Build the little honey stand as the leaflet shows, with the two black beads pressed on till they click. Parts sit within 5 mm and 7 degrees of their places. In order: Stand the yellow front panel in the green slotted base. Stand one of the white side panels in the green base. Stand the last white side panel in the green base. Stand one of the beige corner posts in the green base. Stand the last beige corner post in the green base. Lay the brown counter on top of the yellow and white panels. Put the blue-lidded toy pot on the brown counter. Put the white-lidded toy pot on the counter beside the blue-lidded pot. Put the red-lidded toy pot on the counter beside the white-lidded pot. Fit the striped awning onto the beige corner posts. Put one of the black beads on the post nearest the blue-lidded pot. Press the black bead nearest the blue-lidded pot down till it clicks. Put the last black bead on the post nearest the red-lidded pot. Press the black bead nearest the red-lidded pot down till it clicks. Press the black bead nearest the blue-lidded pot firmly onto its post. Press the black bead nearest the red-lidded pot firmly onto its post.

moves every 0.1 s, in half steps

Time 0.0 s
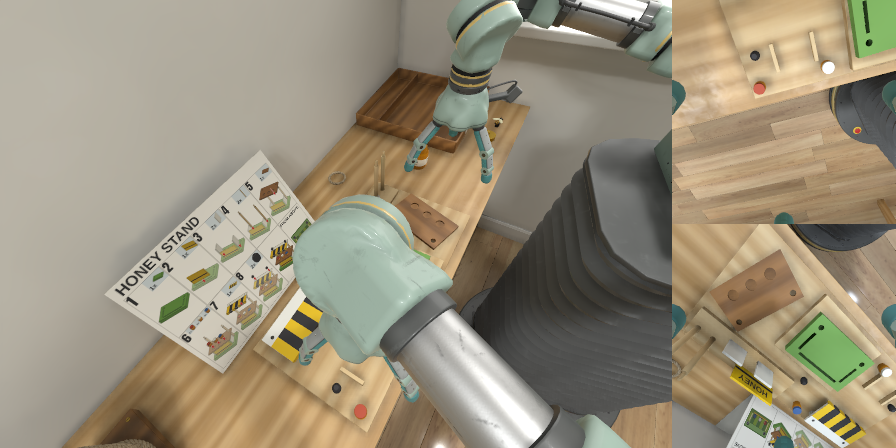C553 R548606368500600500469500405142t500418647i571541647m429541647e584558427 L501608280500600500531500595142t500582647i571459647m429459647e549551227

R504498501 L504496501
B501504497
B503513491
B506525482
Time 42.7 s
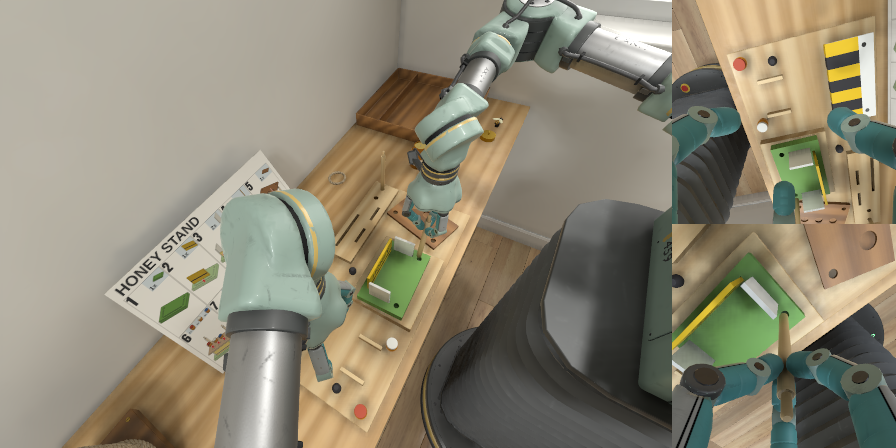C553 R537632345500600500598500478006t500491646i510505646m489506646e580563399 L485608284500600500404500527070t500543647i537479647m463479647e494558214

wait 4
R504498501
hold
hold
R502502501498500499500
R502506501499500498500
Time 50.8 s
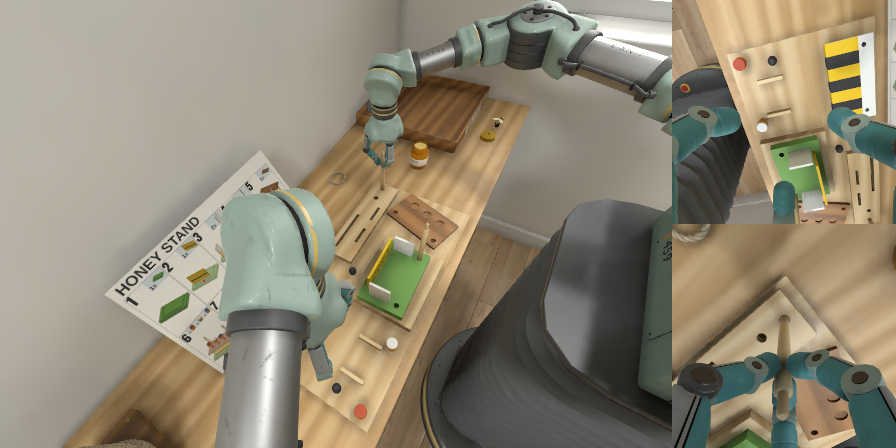C553 R520645411500600500598499478006t500489646i509505646m490506646e589571407 L485608284500600500404500527070t500543647i537479647m463479647e494558214

Rt500514492m518489488
R504492499
R502474499
R503450497
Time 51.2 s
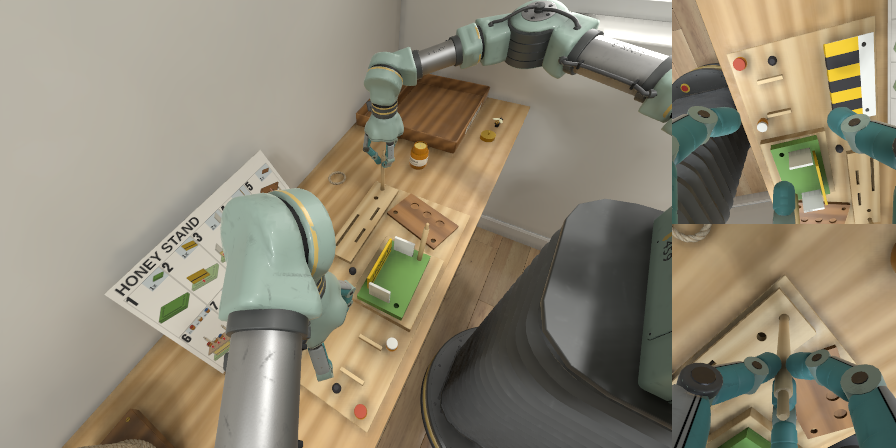C553 R520644411500600500598499478006t500489646i509505646m490506646e589571407 L485608284500600500404500527070t500543647i537479647m463479647e494558214

R502422478
R504406451
R502412413
R503430382
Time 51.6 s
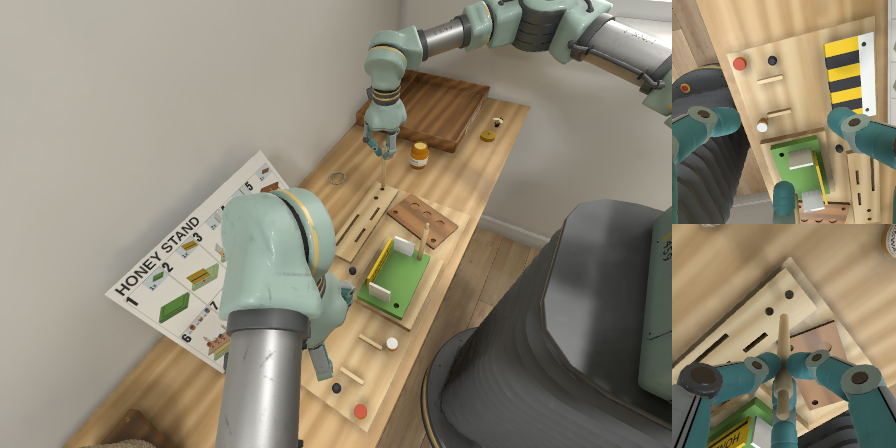C553 R520631403500600500598500478006t500489646i509505646m490506646e590563407 L485608284500600500404500527070t500543647i537479647m463479647e494558214

R502448361
R503456351500500500500
R502458349
R504460349
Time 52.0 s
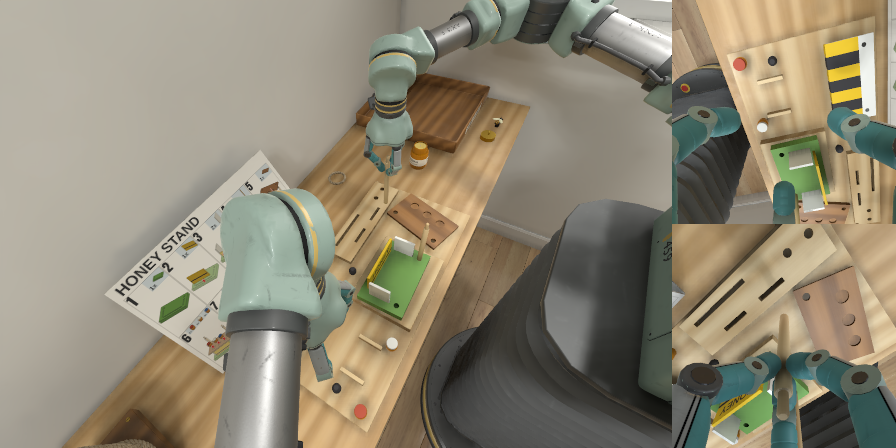C553 R520624380500600500598500478006t500489646i509505646m490506646e587557404 L485608284500600500404500527070t500543647i537479647m463479647e494558214

R504460349
R504460349
R504462349
R504462349
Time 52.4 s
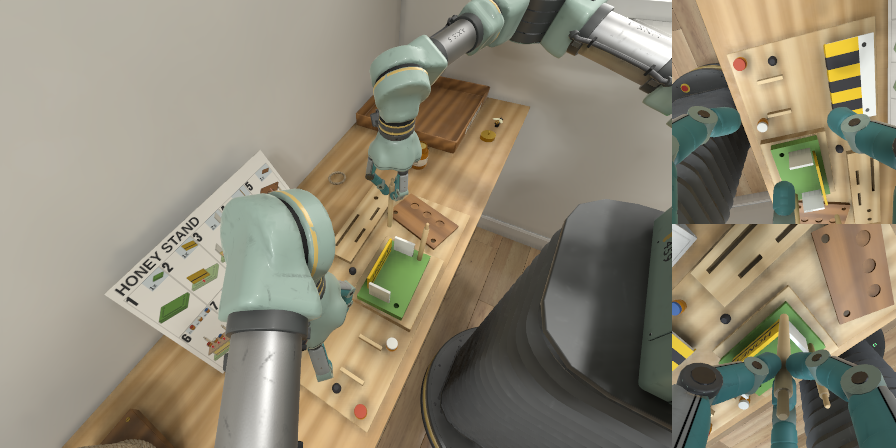C553 R520619357500600500598500478006t500489646i509505646m490506646e579554397 L485608284500600500404500527070t500543647i537479647m463479647e494558214

R504462349
R504462349
R504468349
R503482353
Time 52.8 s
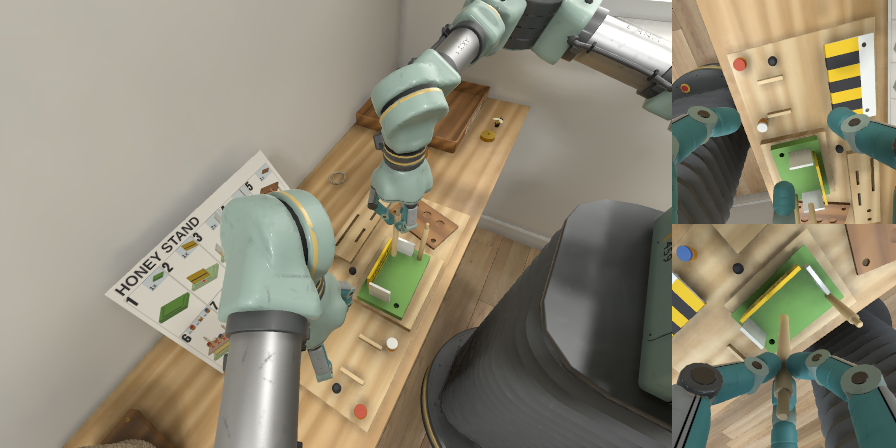C553 R519613334500600500598500478006t500489646i509505646m490506646e570550385 L485608284500600500404500527070t500543647i537479647m463479647e494558214

R503512372
R503544397
R503574430e460566459
R503592459e471572477
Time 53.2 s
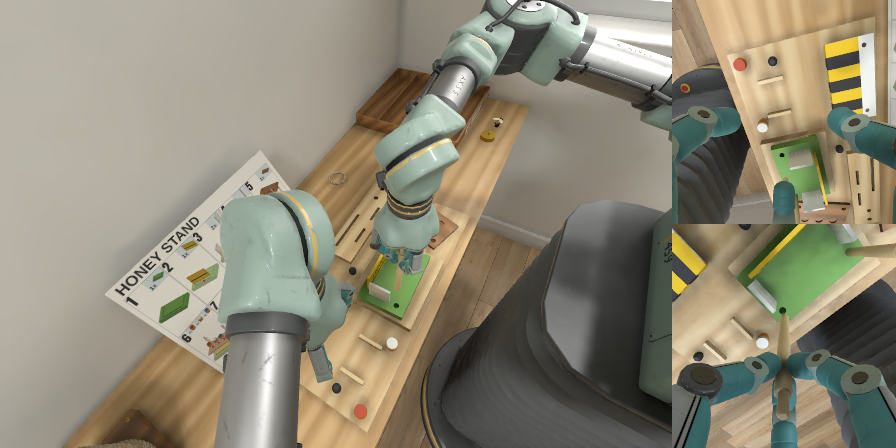C553 R519620318500600500598500478006t500489646i509505646m490506646e562553374 L485608284500600500404500527070t500543647i537479647m463479647e494558215

R504590480e482570491
R504576493e487560494
R505550497e494538498
Re496524499
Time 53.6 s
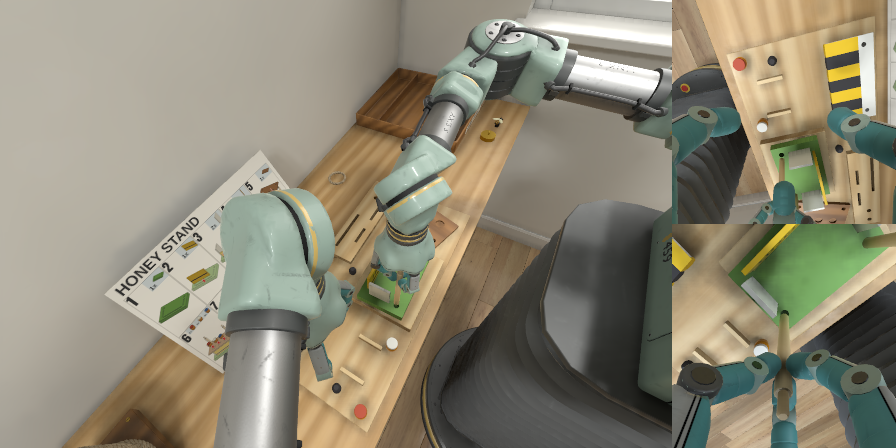C553 R519632316500600500598500478006t500489646i509505646m490506646e559563373 L485608284500600500404500527070t500543647i537479647m463479647e494558215

hold
hold
hold
hold
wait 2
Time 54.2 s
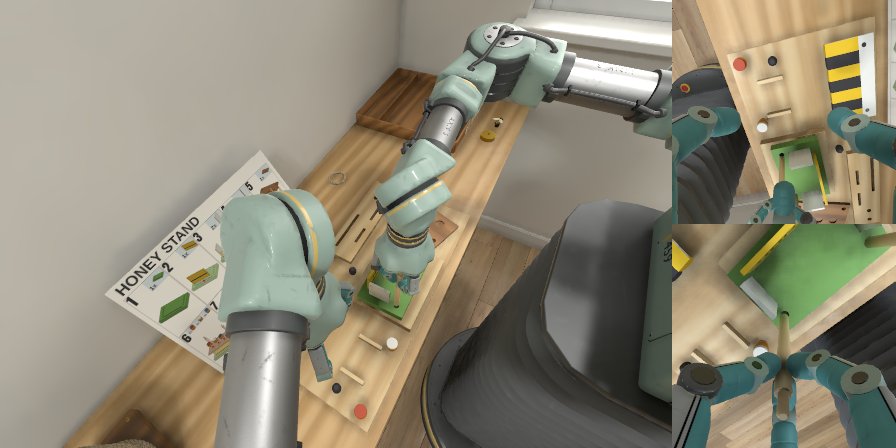C553 R519633316500600500598500478006t500489646i509505646m490506646e559564373 L485608284500600500404500527070t500543647i537479647m463479647e494558215

hold
R503496503
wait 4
R504502499
R504506499
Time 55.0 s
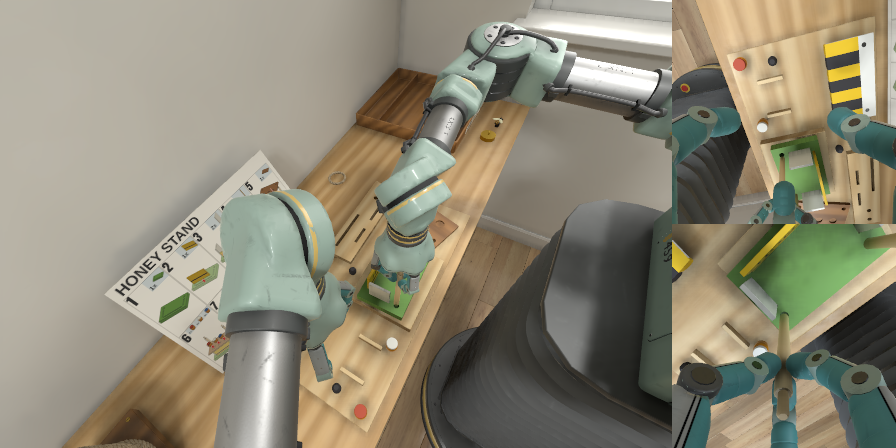C553 R519633316500600500598500478006t500489646i509505646m490506646e559564374 L485608284500600500404500527070t500543647i537479647m463479647e494558215

R504510499
R502510499
hold
hold
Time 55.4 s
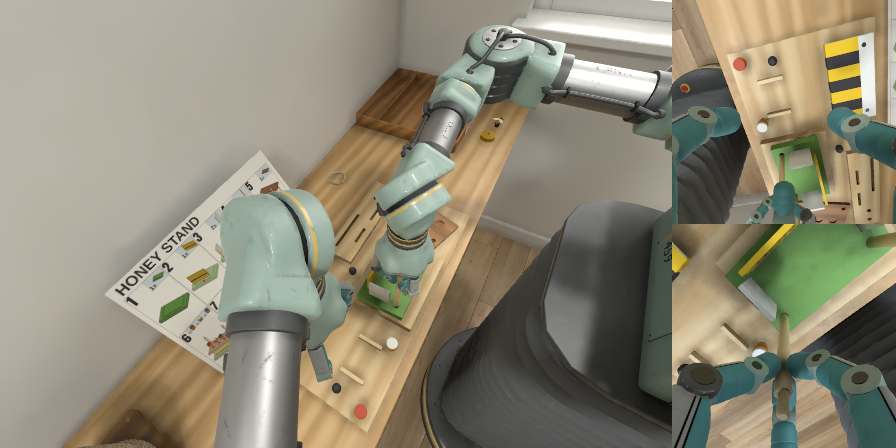C553 R519634316500600500598500478006t500489646i509505646m490506646e559565373 L485608284500600500404500527070t500543647i537479647m463479647e494558215

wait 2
R504498501
R504500499
R504502499
R504506499
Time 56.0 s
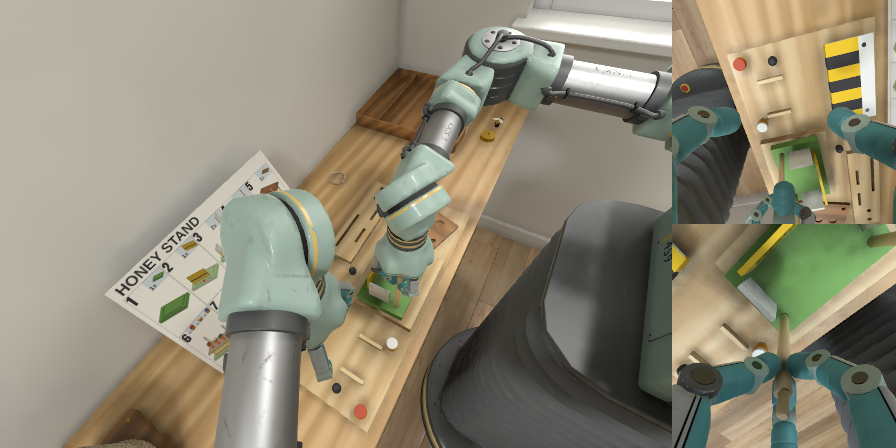C553 R519635316500600500598500478006t500489646i509505646m490506646e559566373 L485608284500600500404500527070t500543647i537479647m463479647e494558215

R504508501
R504512501
R502512501
R502512501m517488488
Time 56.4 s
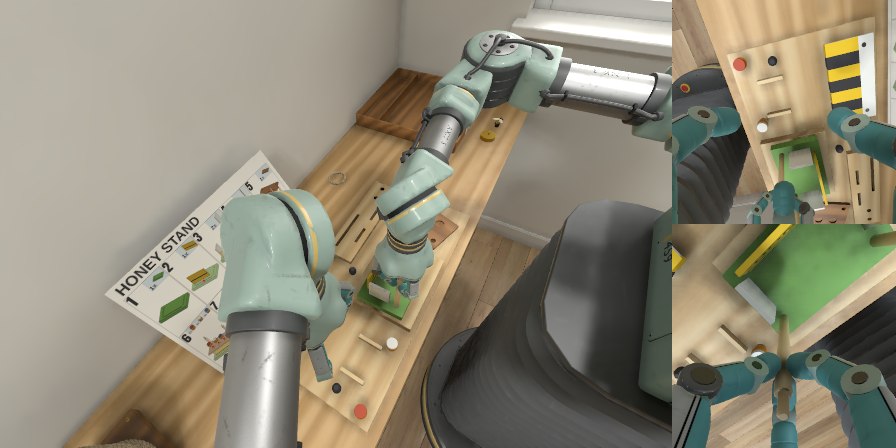C553 R520637316500600500598500478006t500489646i509505646m490506646e559567373 L485608284500600500404500527070t500543647i537479647m463479647e494558215

R502512501
R504514501
R504512501
hold
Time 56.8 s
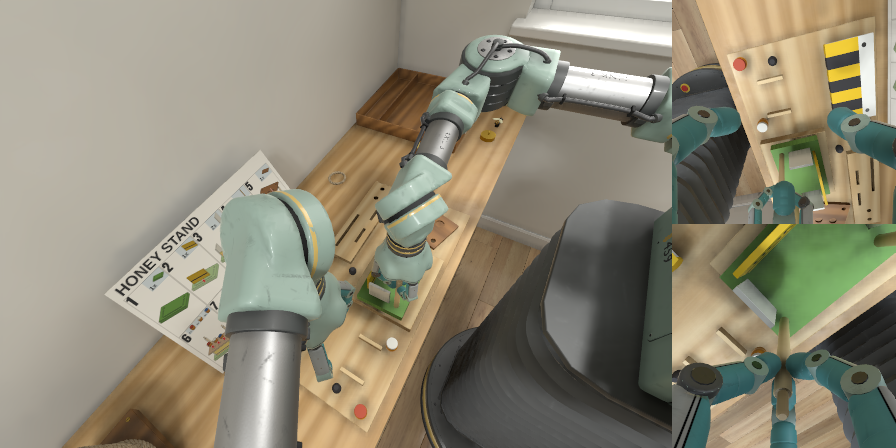C553 R519639316500600500598500478006t500489646i509505646m490506646e559569373 L485608284500600500404500527070t500543647i537479647m463479647e494558215

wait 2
Rt500511494i486492491m514491492
R502496501t500504498i495497497m505497497
Rt500499500i501500500m499500500
R502492501t500498500i502501500m498501500
R504474501t500497500i503502500m497501500
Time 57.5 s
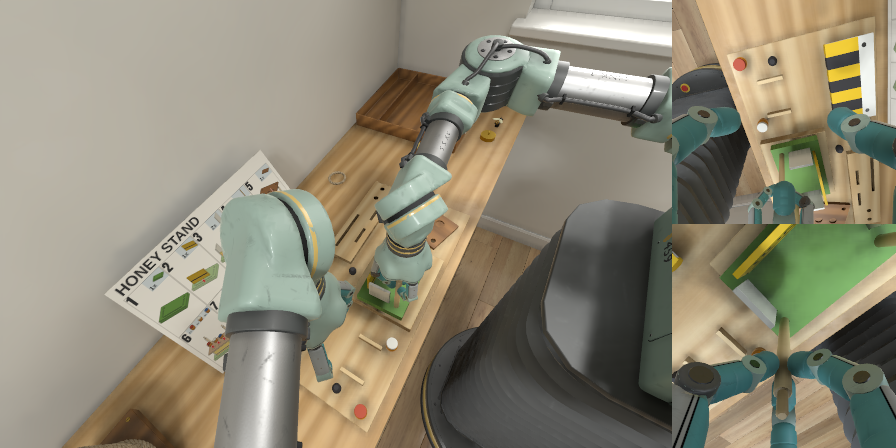C553 R519639316500600500598500478010t500487646i511506646m488506646e559569373 L485608284500600500404500527070t500543647i537479647m463479647e494558215

R505454504500496500500t500501500i499500500m500500499
R513440518500478500500t500496500i504503500m497502500
R523440536500456500500t500487500i512507500m489507500
R532456555500434500500t500478500i519511500m481511501
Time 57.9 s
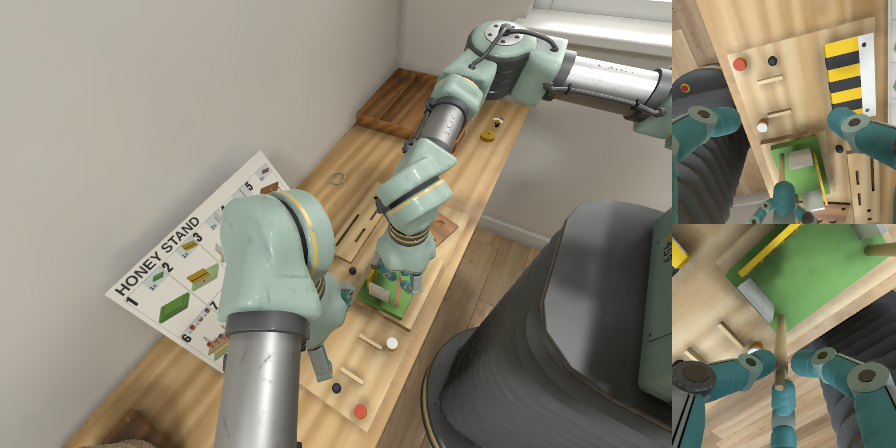C553 R521632318500600500599500487018t500482646i514509646m485508646e560563375 L485608284500600500404500527070t500543647i537479647m463479647e494558215

R537478567499420502500t500473501i524514501m476514501
R542494572500414500500t500472500i526514500m474515500
R543502575500412500500t500472500i526515500m474515500
R543504575500410500500t500473500i526515500m475515500
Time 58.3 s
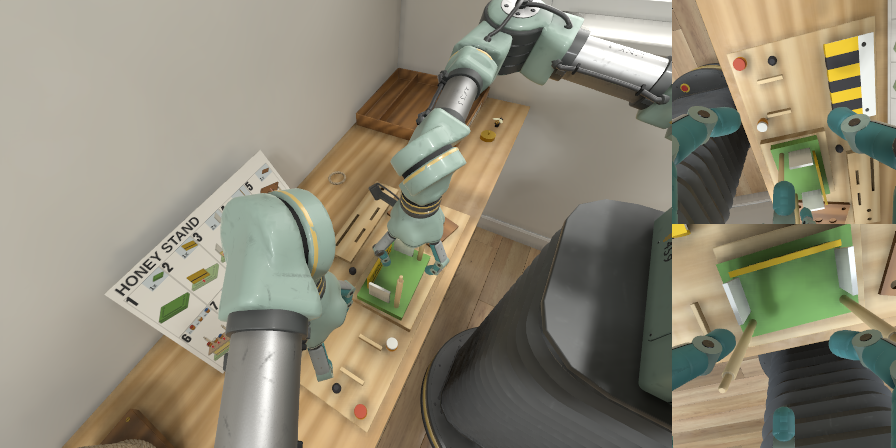C553 R526630328500600500595500530084t500449647i542524647m457525647e567558384 L485608284500600500404500527070t500543647i537479647m463479647e494558215

R541504574500410500500t500478500i521512500m480512500
R543506575500410500500
R544506573500410500500
R543506575500410500500
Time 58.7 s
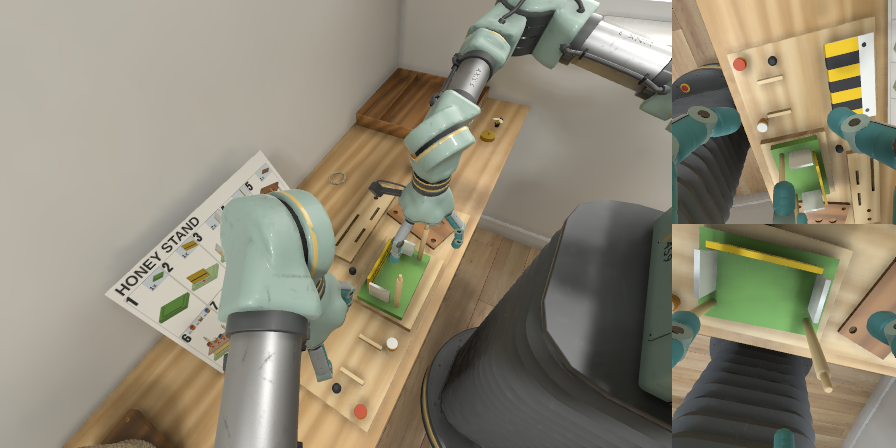C553 R532631340500600500571500571129t500427647i563536647m437536647e575556393 L485608284500600500404500527070t500543647i537479647m463479647e494558214

R541506574500410500500
R541506574500410500500
R543506575500410500500
R543504575500410500500
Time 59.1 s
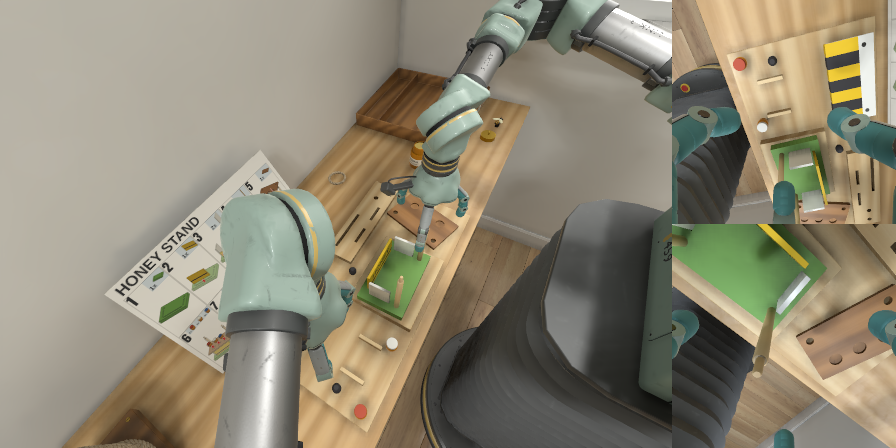C553 R538632351500600500530500595130t500427647i563536647m437536647e584553401 L485608284500600500404500527070t500543647i537479647m463479647e494558214

R543506575500408500500
R543504575500408500500
R542508572500408500500
R544518573500410500500
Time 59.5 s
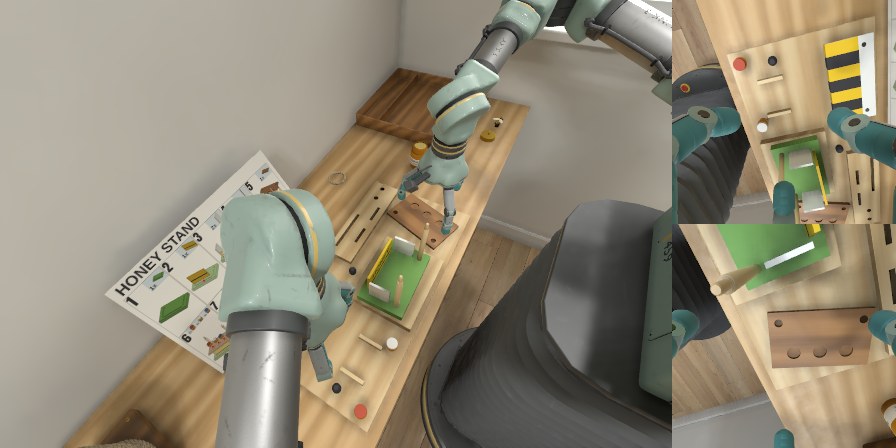C553 R545634363500600500481500598130t500427647i563536647m437536647e595552407 L485608284500600500404500527070t500543647i537479647m463479647e494558214

R540536572502412501500
R536568562502424501500
R528600548500440500500
R520622531500462500500
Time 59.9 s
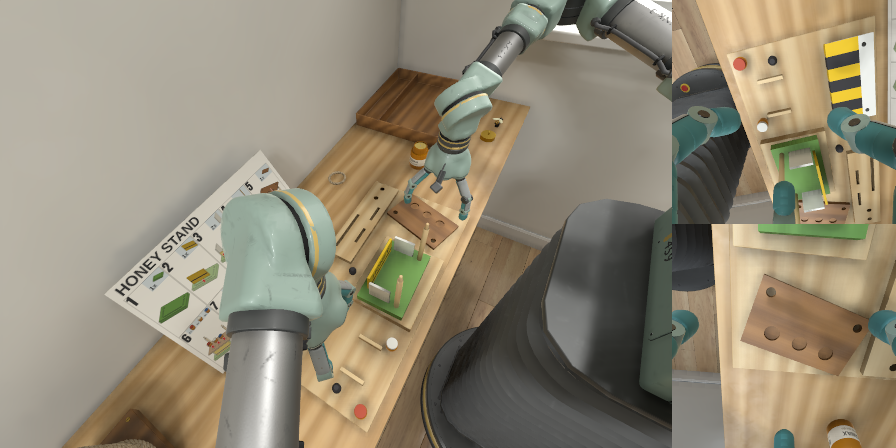C553 R550642373500600500442500582130t500427647i563536647m437536647e602555412 L486608284500600500404500527070t500543647i537479647m463479647e494558214

R512626516
R507608506
R504582499
R502550499
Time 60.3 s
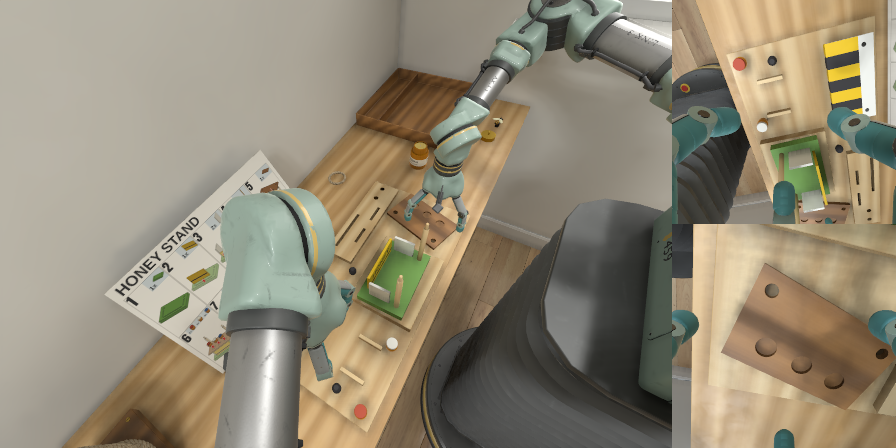C553 R551660375500600500436500577130t500427647i563536647m437536647e600567413 L485608284500600500404500527070t500543647i537479647m463479647e494558214

hold
hold
hold
hold
hold
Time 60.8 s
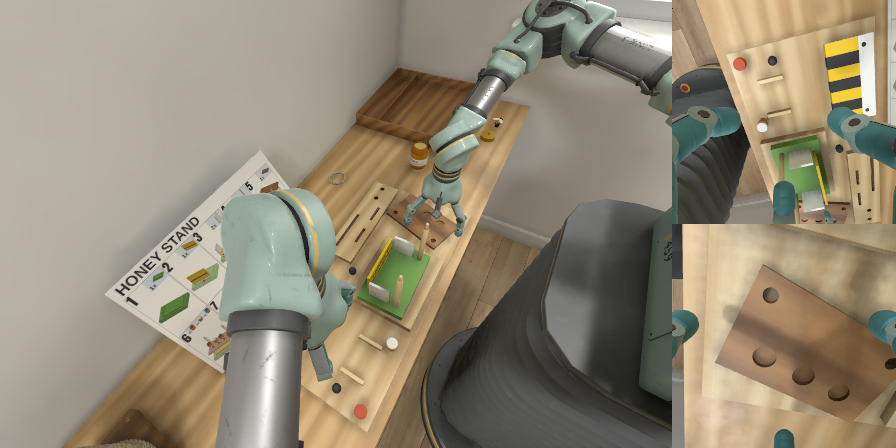C553 R551664375500600500436500577130t500427647i563536647m437536647e599569413 L485608284500600500404500527070t500543647i537479647m463479647e494558214

hold
R502498499
R501498498
hold
hold
R502498499
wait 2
R502510499
R502524501
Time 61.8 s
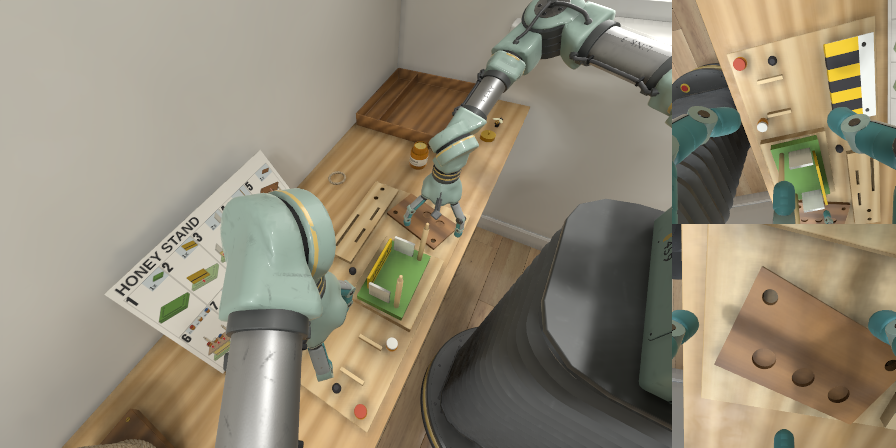C553 R551664375500600500436500577130t500427647i563536647m437536647e599569412 L485608284500600500404500527070t500543647i537479647m463479647e494558214

R502542501
R502552501
R502550499
R504542499500498500500
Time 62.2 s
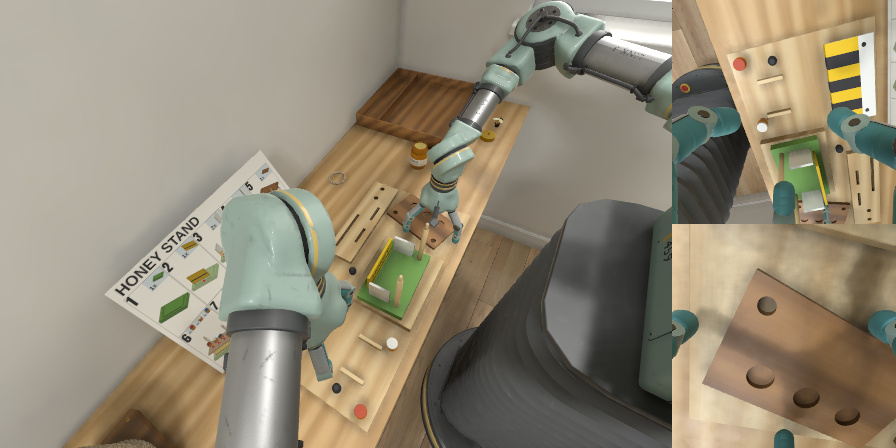C553 R551672375500600500436500577130t500427647i563536647m437536647e598574412 L485608284500600500404500527070t500543647i537479647m463479647e494558214

R502526499
R504514499
hold
hold
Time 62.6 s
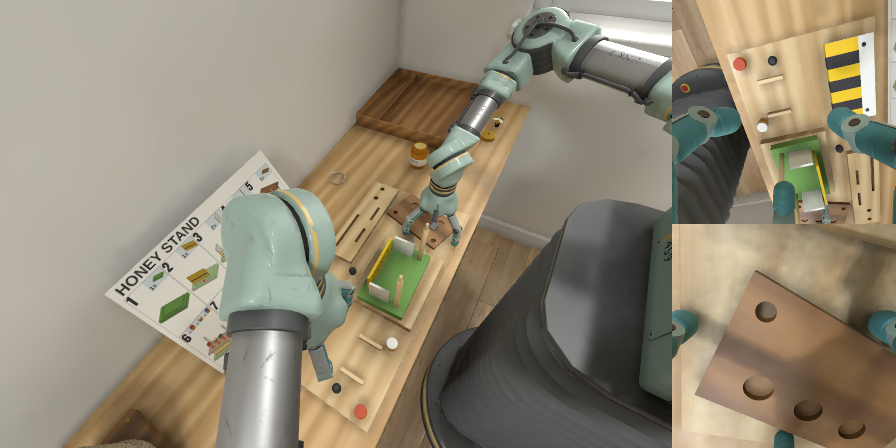C553 R551674375500600500435500576130t500427647i563536647m437537647e597577411 L486608284500600500404500527070t500543647i537479647m463479647e494558214

Rm499500500
hold
Rt500505500i497498500m503498500
Rt500512500i491494500m510494500
R502502501i490494500
Rt500510500i490494500m510494500
Ri500501500m499501500
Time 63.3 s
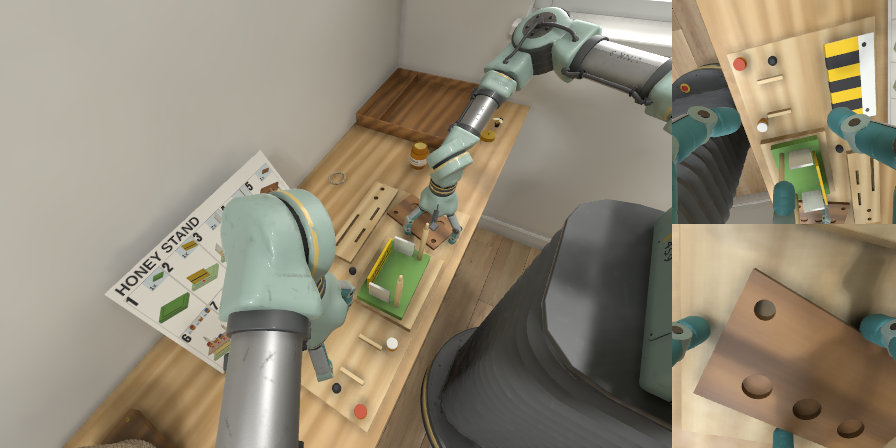C553 R551674375500600500435500576116t500436647i558532646m442533646e597577411 L485608284500600500404500527070t500543647i537479647m463479647e494558214

Rt500506500
Rt500506500
Rt500507500
Rt500507500
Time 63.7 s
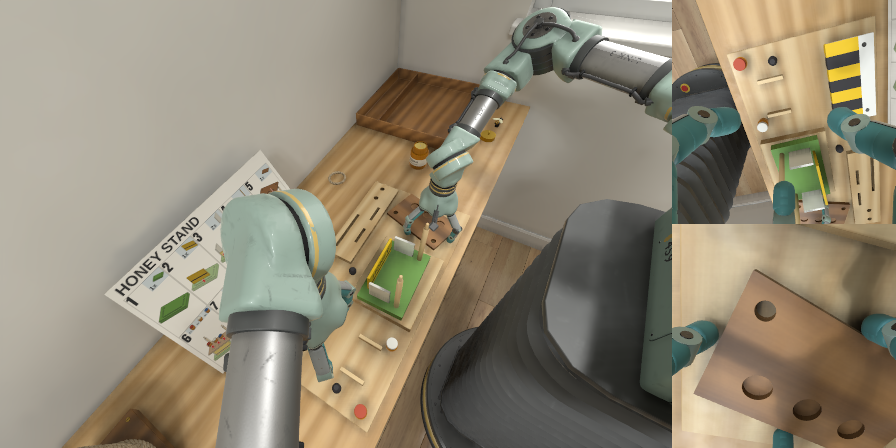C553 R551674375500600500435500576114t500442646i559534646m440534646e597577411 L485608284500600500404500527070t500543647i537479647m463479647e494558214

Rt500498500i495497501m506497501
Rt500500501i490494502m511494502
Rt500502501i487493502m514493502
hold
Rt500504500
Ri488495501
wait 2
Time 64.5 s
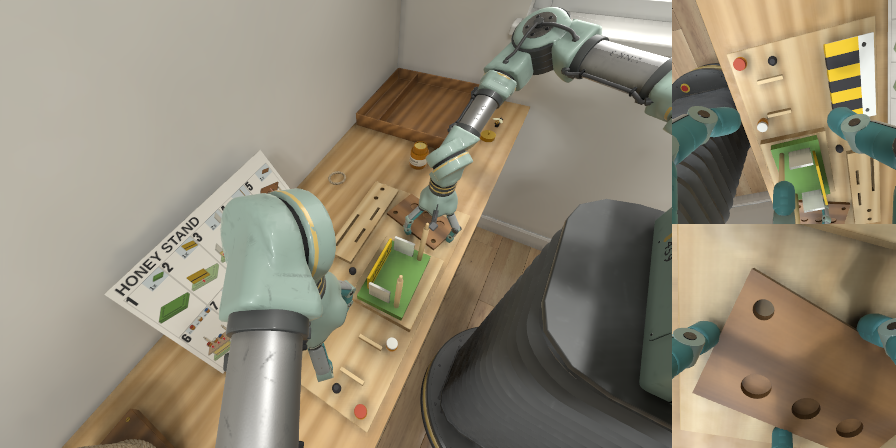C553 R551674375500600500435500576110t500442647i557531647m442532647e597576411 L485608284500600500404500527070t500543647i537479647m463479647e494558214

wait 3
R504482499
R504456499
R504416499
R502382499i487496501
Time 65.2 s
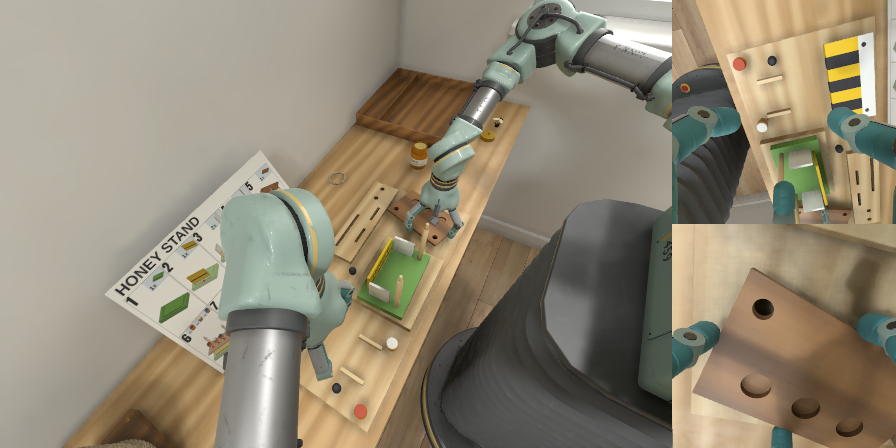C553 R551668375500600500435500576110t500442647i558531647m442531647e598573412 L485608284500600500404500527070t500543647i537479647m463479647e494558214

R502360499
R502350499
R502346501
R502346499500504500500
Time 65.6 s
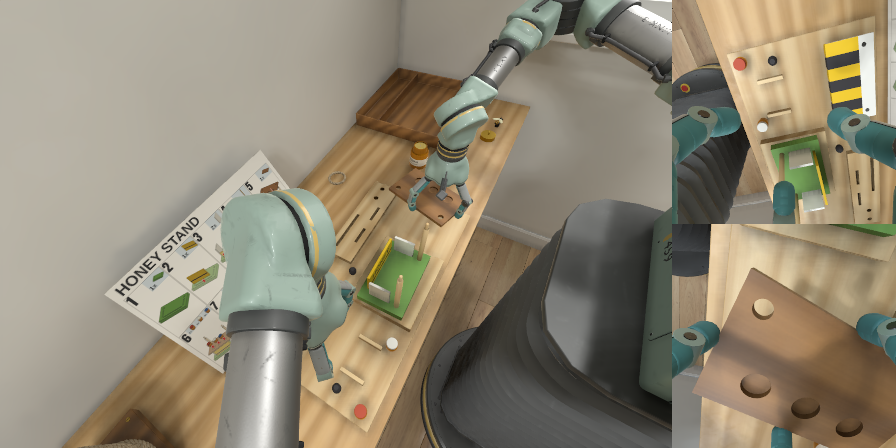C553 R551645375499600500435500576110t500442647i557531647m442531647e602559413 L485608284500600500404500527070t500543647i537479647m463479647e494558214

R499346496500514500500
R498352491501528498500
R494378486501550498500
R489412480500570500500m512496501
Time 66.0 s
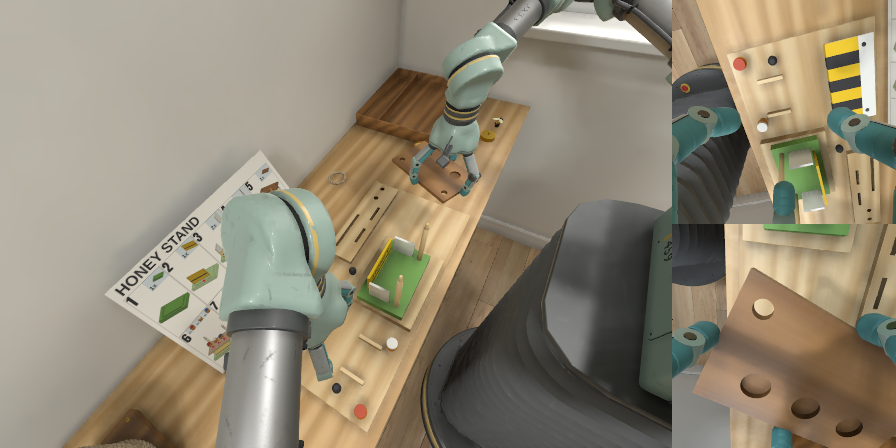C553 R550624374500600500449500586110t500442647i557531647m442531647e607545411 L486608284500600500404500527070t500543647i537479647m463479647e494558214

R486450477500584500500
R484476477500590500500e477492487
R482490476500592500500e469498485
R484496475500594500500
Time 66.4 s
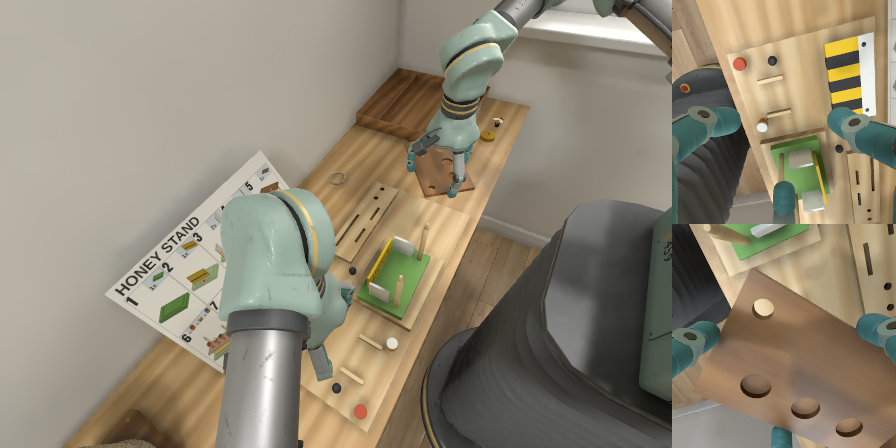C553 R547619370500600500494500600110t500442647i557531647m442531647e604543409 L485608284500600500404500527070t500543647i537479647m463479647e494558214

R484498475500594500500
R485498473500594500500
R484498475500592500500
R484498475500592500500
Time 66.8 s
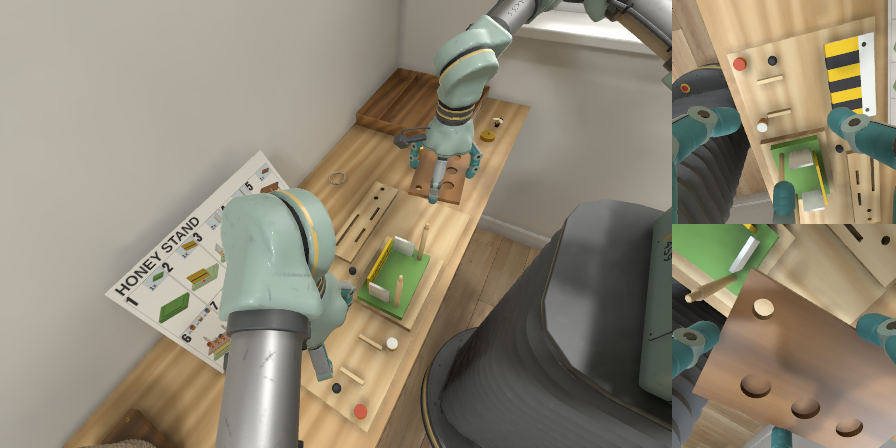C553 R544620366500600500542500591110t500442647i557531647m442531647e600544407 L485608284500600500404500527070t500543647i537479647m463479647e494558214

R484498475500592500500
R484498475501594502500
R484498475502594501500
R484498475500594500500
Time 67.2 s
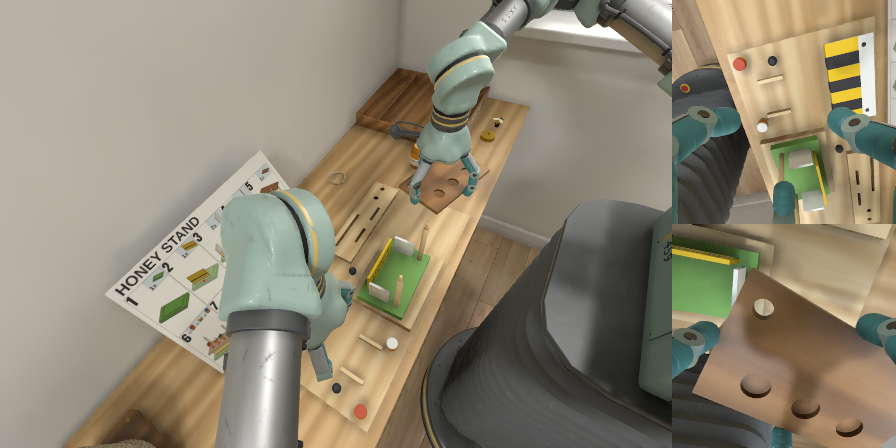C553 R542620362500600500581500559110t500442647i557531647m442531647e596545406 L485608284500600500404500527070t500543647i537479647m463479647e494558214

R484498475500594500500i487497501
R484498477500594500500
R484498477500594500500
R484498475500594500500m512497501
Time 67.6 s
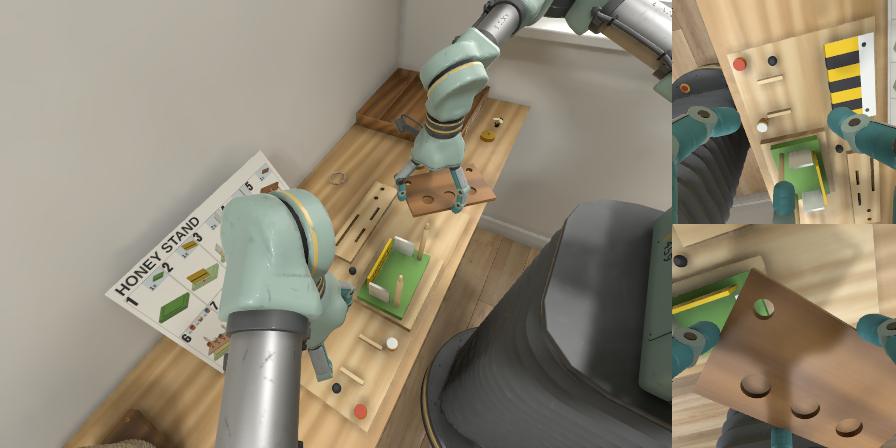C553 R539620359500600500599500513110t500442647i557531647m442531647e591547404 L485608284500600500404500527070t500543647i537479647m463479647e494558214

R486498475500594500500
R484496475500592500500
R484498475500592500500
R484498477502594501500
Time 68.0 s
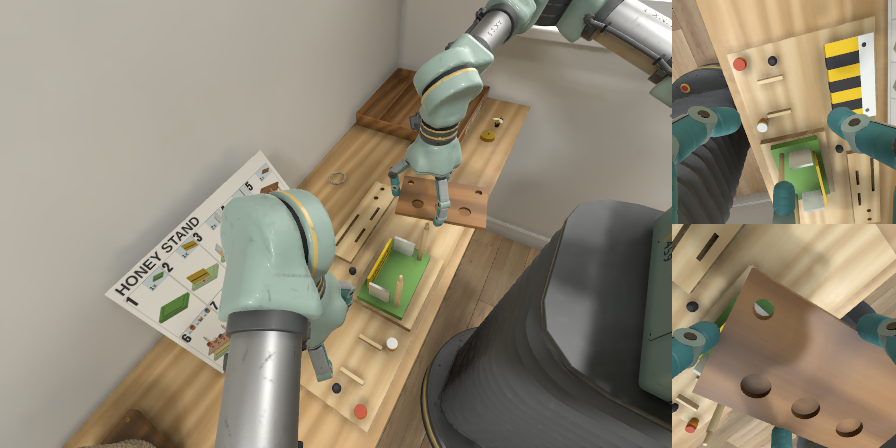C553 R536620355500600500593500464110t500442647i557531647m442531647e588549402 L485608284500600500404500527070t500543647i537479647m463479647e494558214

R486498475502594501500
R484498475500594500500
R484496475499594502500
R484498475499594502500
